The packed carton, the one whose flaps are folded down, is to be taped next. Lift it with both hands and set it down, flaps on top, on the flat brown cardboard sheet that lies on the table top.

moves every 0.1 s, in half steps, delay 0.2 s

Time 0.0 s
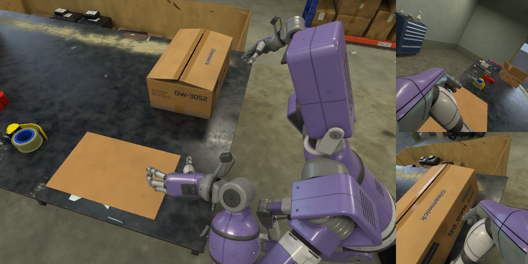C550 R556652479432566468496541591096t515488623i521606624m504606625r487607622e646662469 L483649342464547580592504539096t515512623i521394624m504394625r487393622e529683262

hold
Rt505503501i501504499m500501500
Rt529521502i504516492m500511498r499504499
Rt553554491i508529482m501528492r497517493
Rt550582470i511534474m501539482r493527486
Rt527574464i509524480m502535478r491533477
Rt502548473m501521482r493522482
Rt495523485i502507491m501511488r496513486
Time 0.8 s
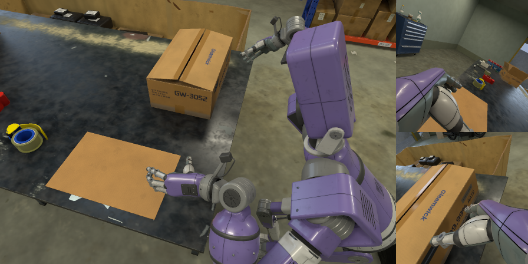C550 R556652479432566468496541591081t568536616i529631610m505634618r484623615e646662469 L483649342464547580592504539096t515512623i521394624m504394625r487393622e529683262

Rt496510493r499505493
Rt497505498i500501499m500499502r500501499
R494502518506500494500i500496505m500494508r501495506
R487504548518500486500i500496505m500494507 L500500500
R480506573526500481500r500496504
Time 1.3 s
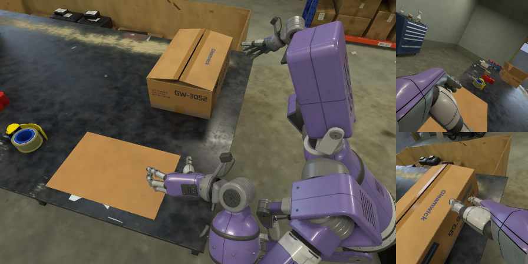C550 R556652479432566468496541591049t570587586i534645594m506656598r477647594e646662469 L483649342464547580592504539096t515512623i521394624m504394625r487393622e529683262

R478504583527500479500i499497503m500497502r500496504
R478500585529502477500i499497503m500495505r500495505
R478496587529502475500i499496504m500493506r501494506
R478496587529500477500i500495504m500493507r501495505
R480498589529500477500i500495504m500494505r501495504
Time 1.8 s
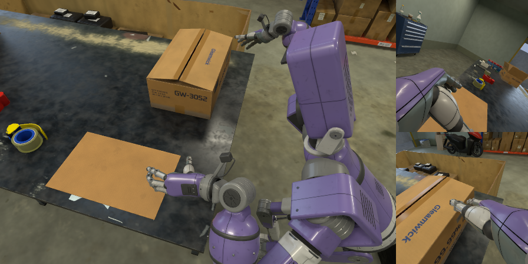C550 R552653498445582484502521598041t569588587i533639601m506648607r478639603e638655473 L483649342464547580592504539096t515512623i521394624m504394625r487393622e529683262

R482502588529502477500i499495505m500492506r501495503
R482504590531502477500i499493506r501495503
R482510590531502477500m500490506r501491506
R484516588531500477500i499495503m500488507r501487508
R484522588531500479500i499492505m500488506r501488507
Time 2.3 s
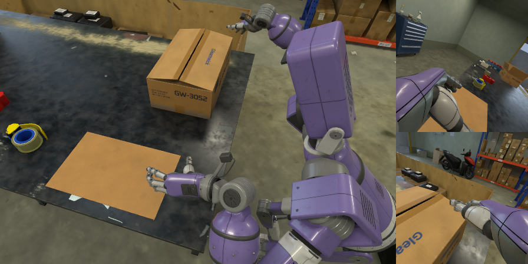C550 R548654523465593507503494600031t569588587i532632608m506637617r479631610e628647476 L483649342464547580592504539096t515512623i521394624m504394625r487393622e529683262

R486530582529500479500i499490505m500488506r501488505
R490534570526500481500i499489505m500488504r501489504
R491534556520500485500i498489505m500490503r501490504
R495524538514502492500i498488505r501494502
R496510518i499496502m500496501
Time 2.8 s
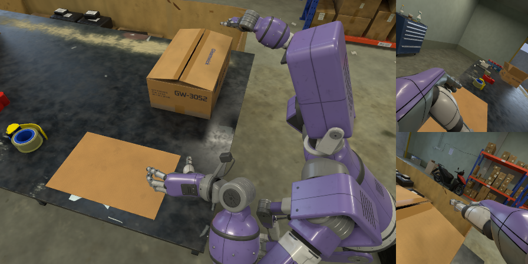C550 R545660546484594531499469595015t569588587i531618616m506619626r481612620e619644477 L483649342464547580592504539096t515512623i521394624m504394625r487393622e529683262

R500504504504500500500i499495502m500493502r501495501
Rm500501500r500499500
Ri500497501r500501500
R500518500i500499500m500504499
R498544502r500501500
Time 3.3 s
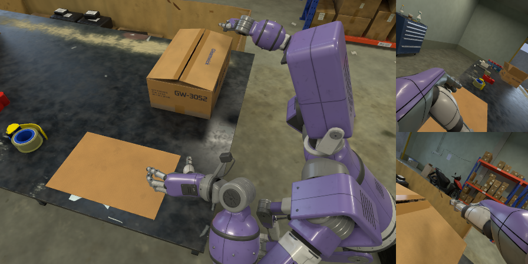C550 R544663552488592537498462593005t569588587i529607621m506609629r482604622e617644478 L483649342464547580592504539096t515512623i521394624m504394625r487393622e529683262

R498558502
R500554500
R500548500
R500540500
R503528480498504500500t497502499
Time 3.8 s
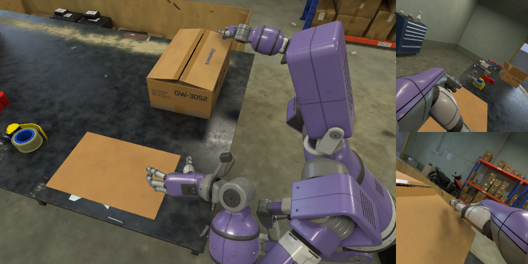C550 R544674552488592537498462593007t569588587i529606621m506613628r482606622e618646478 L483649342464547580592504539096t515512623i521394624m504394625r487393622e529683262

R511516452498508500500
R516508432500512500500t499499501
R516506422500514498500t502496502i500491503
R514508416498516496500t503497502i499484507m500497501
R514508420498516496500t503497502i499481507
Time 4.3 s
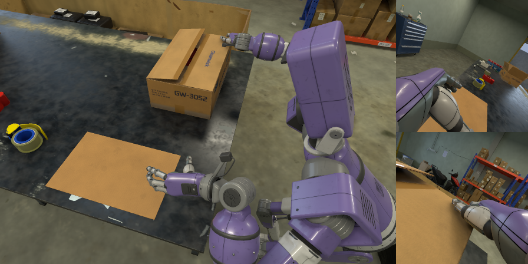C550 R546679545489592538504462592012t566590585i529619615m506616627r482606622e622648477 L483649343464547580592504539096t515512623i521394624m504394625r487393622e529683262

R514508426498516496500i499480507m500497501
R510510434498514496500t502497501i498479507
R507510442498510496500i497478507m500498501
R503510450498508496500t501498501i497477507m500499501
R501510456498508496500i497476507m500501500
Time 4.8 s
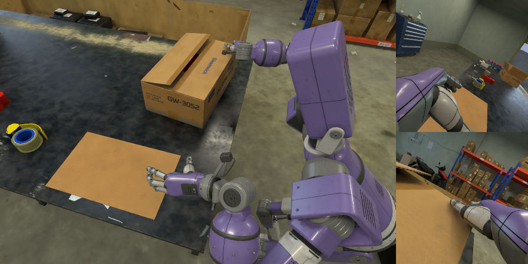C550 R551679526495592540519462591011t569588586i530615617m505613628r482606622e624649477 L483649342464547580592504539096t515512623i521394624m504394625r487393622e529683262

R501512458496508496500t500499501i497476507
R505508476i497475506
R512502504t499500501i497475506
R514486518i497478505
R508460514t499501500i498488502
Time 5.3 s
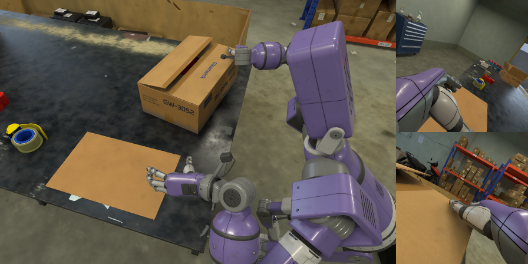C550 R552679517498592540526462589009t570586587i529608620m506613628r482606622e622648477 L483649342464547580592504539096t515512623i521394624m504394625r487393622e529683262

R504430508500500500500i499498501
R500408502i502513498
R484420502500490500500t500501499i502518497
R458444505500476500500i502515496e480490503 Le500498500
R440464508502466498500i501508497
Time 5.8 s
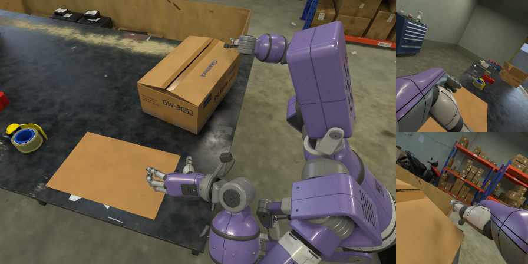C550 R554665520499592539525463589000t569587587i527590625m506613628r482606622e623647477 L483649342464547580592504539096t515512623i521394624m504394625r487393622e529683262

R436476508502464498500
R434478510500462502500
R434484510500462502500
R432488512500462502500
R430492514500464502500
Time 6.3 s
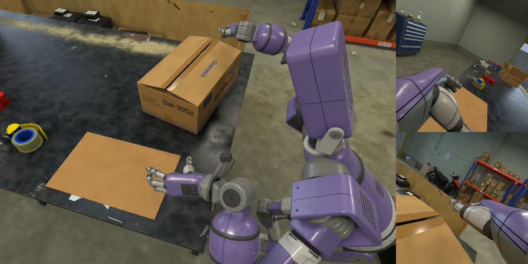C550 R539655522489592537497463593007t569588586i529606620m505613628r482606622e617644478 L483649342464547580592504539096t515512623i521394624m504394625r487393622e529683262

R428496514502464502500
R428500514502462502500
R430508516500462502500
R428512518500462502500
R430518518500462502500e464502499
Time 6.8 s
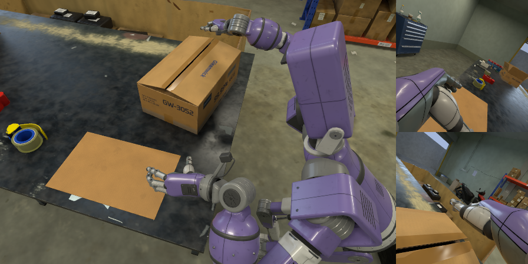C550 R520653525477592530466463586007t569588586i529606620m505613628r482606622e611641478 L483649342464547580592504539096t515512623i521394624m504394625r487393622e529683262

R432524518500464502500
R432532520500464502500
R433534522500464502500
R438534520500466502500
R450532517502472502500
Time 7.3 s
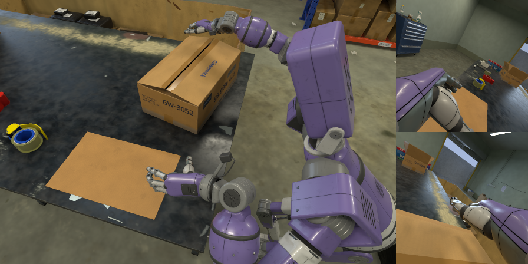C550 R500659529468593520438464569007t569588586i529606620m505613628r482606622e599640477 L483649342464547580592504539096t515512623i521394624m504394625r487393622e529683262

R468524513502482502500
R486510506
hold
R500500500500500502500
hold
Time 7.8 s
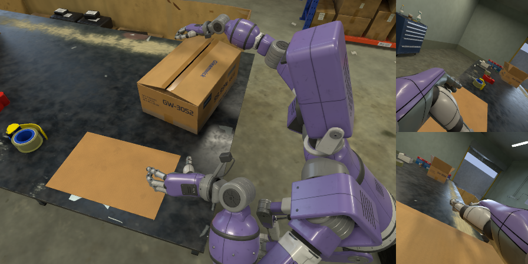C550 R489665533464592513425463554007t569588586i529606620m506613628r482606622e586641474 L483649342464547580592504539096t515512623i521394624m504394625r487393622e529683262

hold
Lt507496501i500497499m500499500
Lt537474501i501491496m500491499r500496499
Lt558443487i503475486m500478495r499487495
Lt550418467i505470479m500461483r497472485
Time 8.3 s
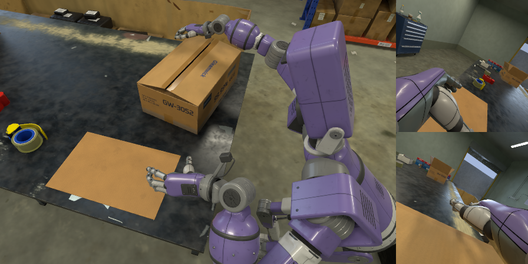C550 R489665533463592513425463554007t569588586i529606620m506613628r482606622e587642474 L483649342464547580592504539096t516511623i521394624m504394625r487393622e529683262

Lt510412453i505470475m500465479r496469480
Lt486438464i503484485m501478483r496479484
Lt480468480m501491491r498489489
Lt487488493i500497496
Lt492495498
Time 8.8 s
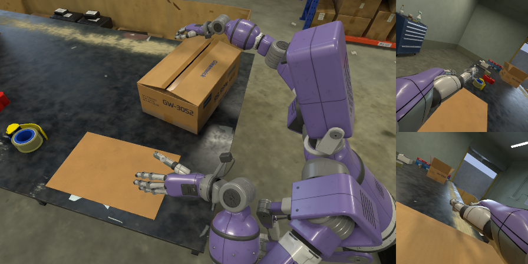C550 R489665533463592513425463554007t569588586i529606620m506613628r482606622e587642474 L483649342464547580592504539039t570409582i526360601m504350605r483360602e529683262

R496510508500506500500 Lt496498499
R491526522500516500500 Lt498499500i500499499
R491540524500516500500 Li500499499
R494546514500508500500
R498544506 Lt500500499i500499498
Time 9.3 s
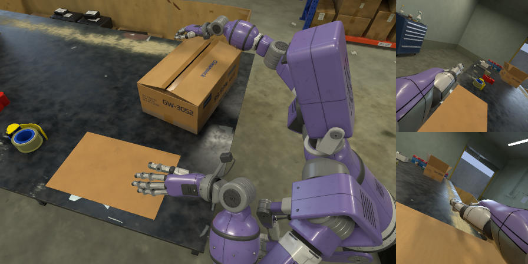C550 R488668535464592514428463559007t569588586i529606620m506613628r482606622e584642473 L483649342464547580592504539028t556396575i526359600m505347602r483355597e529683262

R500538502 Lt501500499
R520526497502504500500 Lt500500499
R550512491500508500500 Li500499499
R574506490500512500500 Li500499499
R588506494498518500500r498491503e597506520
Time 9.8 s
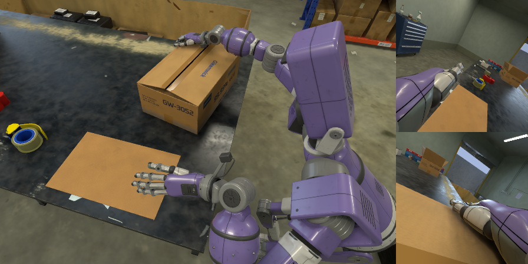C550 R488678537465592517431462562007t569588586i529606620m506613628r482607622e585646474 L483650342464547580592504539028t556396574i526360601m505347602r483355597e529683262

R590504494498522500500r498487505e592512516 Li501498498
R588504494498522500500r498486505 Li501497496
R588504492498522500500t500499501r498484505
R590506486498524500500r498483505 Li500499499
R588506482498524500500r497482505 Li500500499
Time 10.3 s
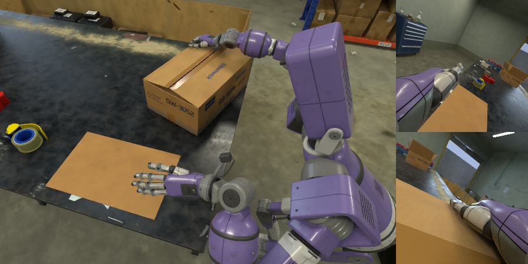C550 R508678535467592521439462570007t569588586i529606620m506613628r483614619e608646478 L483650342464547580592504539029t556396574i527358599m505347602r483355597e529683262

R585506478498524500500r498482505 Li500499499
R583506476498524500500r498482505 Li500499498
R581508472496524500500r499482505e564514486
R577508468496522500500r499482505e558510487
R573508466498522500500r499482505e554508485 Li500501500
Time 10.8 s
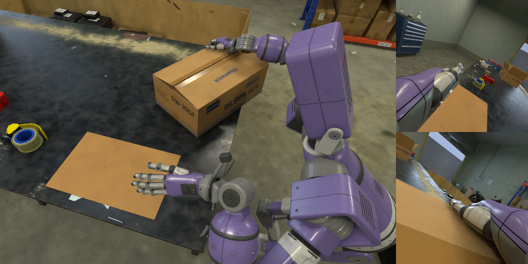C550 R530678530471592528453461579008t569587587i529606620m506613628r482609620e628651476 L483650342464547580592504539029t556396574i527357598m505347602r483355597e529683262

R563508468498520500500r499482505 Li500497496
R547508471496516500500
R539508475496514498500r501487503
R537508477496512498500i500501500r500488503
R526506491496510500500i502513495m500514495r498502500 Li500501500
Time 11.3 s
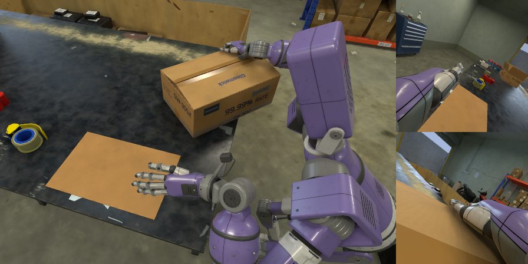C550 R546678522475591532466461586008t569587587i529606620m506613628r481604623e641653472 L483649342464547580592504539028t556396574i526360601m505347602r483355597e529683262

R504500514i503521491m500525488r496512496 Li500497496
R505488534494506502500i503524487m500527485r495522490
R523468541492504506500i503521485m500525481r496531481
R539460539486504512500i503519482m500521480r499525482 Li501497496
R543460533479506521500i502513486r500520481 Li500501500
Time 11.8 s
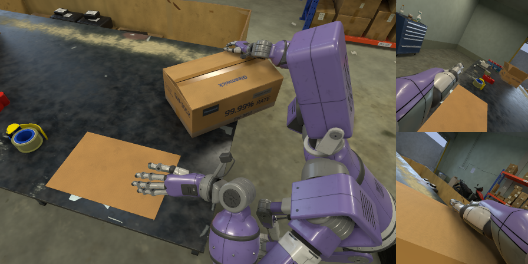C550 R551677524478592531471463588029t569587587i532626612m506636618r478617619e642654471 L483649342464547580592504539028t556396574i526360601m505347602r483355597e529683262

R539466527475506523500 Li501497496
R539470523473506525500
R538476517473506525500
R536480513473506523500e516502492
R536484511473506523500 Li500501500
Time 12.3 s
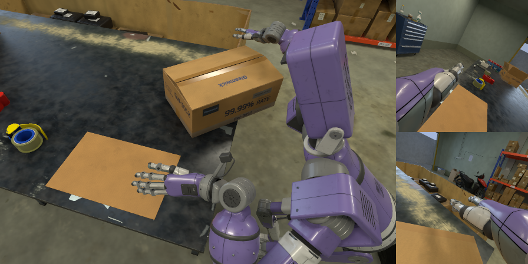C550 R561667531462592514481478596049t569587587i534646593m506657598r477647594e647656469 L483649342464547580592504539028t556396574i526360601m505347602r483355597e529683262

R536488507473506523500 Li500497497
R536490503473506525500 L500500512502504498500
R534496501475506523500 L503498532504512496500
R534502499473506523500 L501498552506518494500i500500499
R534504495473506523500 L500500566508520494500i500500499
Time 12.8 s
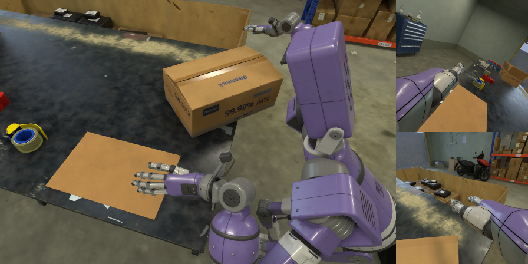C550 R570663533443582493488500599049t569587587i535646593m506657598r477648594e651659467 L483649343465547581593503538028t556396574i527358600m505347602r483355597e529683262

R534506493473506523500 L502504574508522494500i500500499
R534510491473506523500 L502508578508524492500i500497496
R532514487473506523500 L500512582508526492500
R532518485473506523500 L498514586510526492500
R532520485473506525500 L498514584510524494500
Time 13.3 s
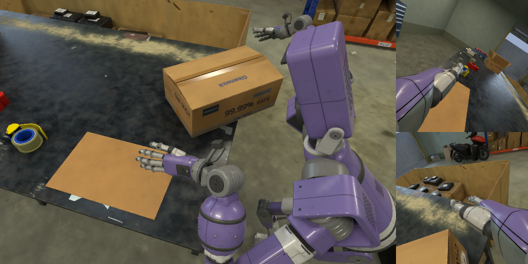C550 R579663531426564478492523597049t569587587i535646593m506657598r477648594e655664463 L485650361485543589598495519028t556396574i526360601m505347602r483355597e522686275

R530522483471504525500e521526473 L500516584510522494500
R530526481471504523500 L500520584508522492500
R529528479473506523500 L498522584508524492500
R525530477473506523500 L500522580510522494500
R525532477473506523500 L500524582510522494500
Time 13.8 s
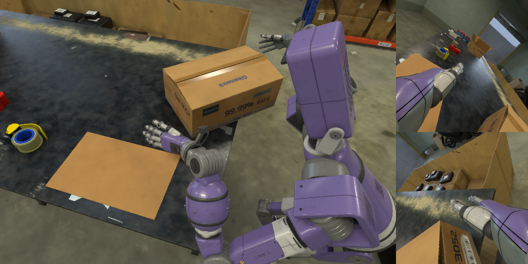C550 R586668526413538469489546588049t569587587i535646593m506657598r477648594e660671457 L485654385510536593599487495028t556396574i526360601m505347602r483355597e519691291

R523536477473506523500 L500526582508524492500e499506550
R521538475473504525500 L502528580508524492500e499502548
R521540473473504525500 L504528578510524492500
R521542473473506523500 L504530576510524492500
R519542473473506523500 L506528570510524492500e499496542
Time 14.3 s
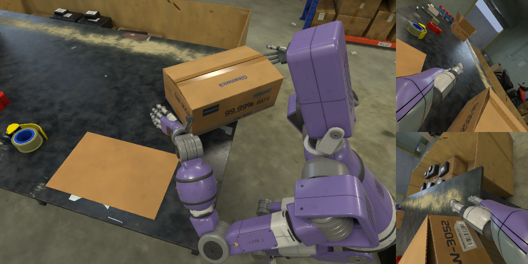C550 R593676519406509468481564574049t569587587i535646593m506657598r477648594e664682448 L487660408533528590594482471028t556396574i526359601m505347602r483355597e518693306

R515544474473504523500 L507526558508520492500e491482524
R513546472473504523500 L507524548508518494500e488478514
R513548472473506523500 L505522540506516494500e493486520
R511548474473506523500 L505518532506514494500e501496528
R507546474475506523500 L509516528506514496500
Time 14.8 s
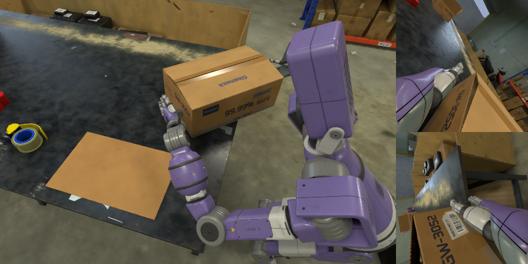C550 R597687512405480474468576557049t569587587i535646593m506657598r477648594e664694437 L490667426554517582583478449028t556396574i526359601m505347602r483355597e517690316

R505534480482504516500 L507512520504510498500
R502514492492500506500
hold
L500500498500500500500
Li500501500
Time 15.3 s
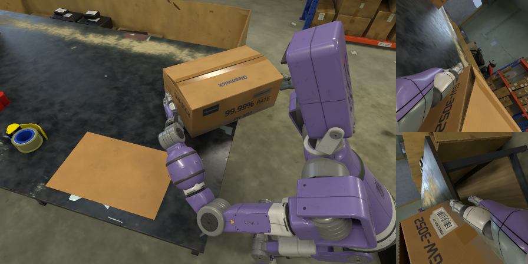C550 R599696507410461484458579544049t569587587i535646593m506657598r477648594e662702428 L492671432563512577577478440028t556396574i526359601m505347602r483355597e518690322

Li501497496
R488502492 L500508514
R469504481500502500500 L503518532500502500500
R457506473500504500500 L503526544
R453506471 L503528548500502500500
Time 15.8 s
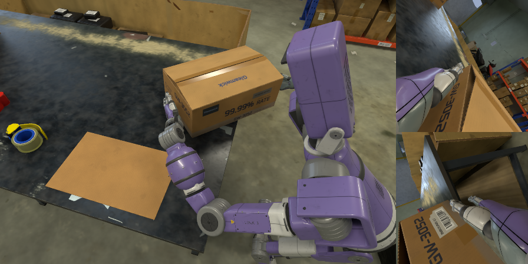C550 R598696506409461484458579544049t569587587i535646593m506657598r477648594e662702428 L492671433563512577577478440028t556396574i526360601m505347602r483355597e518690323

R457506473500502500500 L503524544500502500500i500501500
R463504475500502500500 L505520538500502500500i500497496e503488530
R469498479500502500500 L509516532500502500500e499486520
R474494485500502500500 L511512526498502500500e498488514
R480490489500502500500 L517506520e500494508
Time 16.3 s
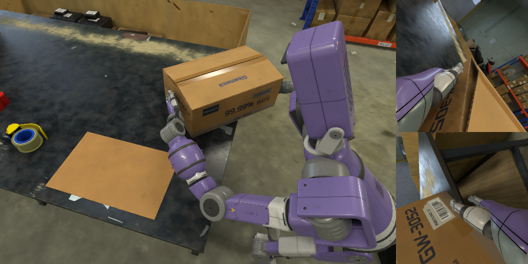C550 R587697499409461486459579545049t569587587i535646593m506657598r477648594e661706422 L493678444565512575575478438027t556396574i526361603m505347602r483355597e520688333

R484486490 L520502515500500500500i500501500e500498500
R486484492500500502500 L522500511i500498497e498498496
R486484494500498504500 L524500513e496496498
R488482496500496504500 L526498513i501499498e498496502
R488478496502496504500 L526498513500506498500i501503503m500502503
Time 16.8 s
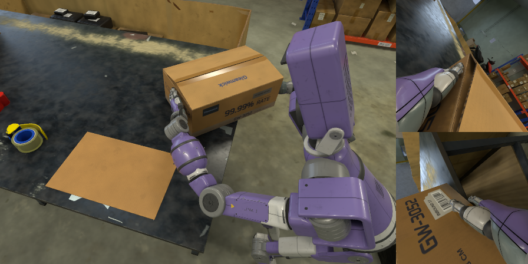C550 R581694496409461487459579546049t569587587i535646593m506657598r477648594e661707420 L496679449565512575576478438030t556396574i526357597m505346601r483355597e520687334

R486468494504496502500i500497505 L524496511502508496500t502501501i501504503
R482454492506496500500i500496507m501497504 L520492509504510492500i501504503r500502502e502496510
R478440489508496500500i501494509m501495506 L518488506506510490500i501504503r499502503e500494510
R476432485508496498500i501492511m502495507r502496505 L518486504508510490500t499500502i501504503m499504505e500494508
R474428483508496498500i501491513m502496506r502495507 L518484506508512488500i502504503m500504505
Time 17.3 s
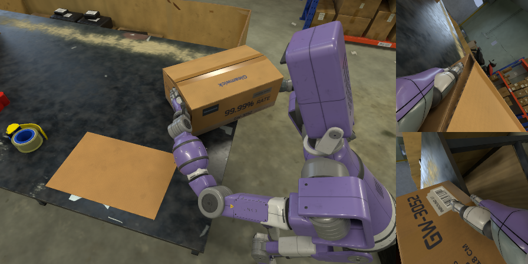C550 R580691496408462486460580546054t569587587i534651586m504660593r476651589e662705422 L497679450563510577577476440032t556396573i526354594m505344598r483353595e519686332

R469430481508494498500i501489515r502495507 L520482505508512490500t500501502i503504502r500504505
R469436481508492500500i501488516m502494508r501496506 L522480507508512492500t501502502i503503502m501505506r501504505
R471442481508492502500i501487517m501492510 L524478507506512494500i504502500m501506507
R473442481i501486518m501492510 L526472507506512496500t503503503i503504502
R476442483504494506500i500485518m501494507r501496505 L530460507506512498500i502503502m501508509r501505507
